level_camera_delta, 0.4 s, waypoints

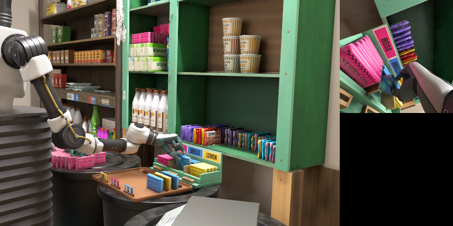R 59 362 1592, 64 73 -24, 72 -45 53, 5, tips 15 33 124, 15 61 125, 7 45 63, -10 42 56, -22 42 51. Base. Camera 1087, 0 11 99, 100 -2 0

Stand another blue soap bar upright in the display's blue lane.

R503523502500500500502t500498500i500502500r500499500l500500500 B500500500
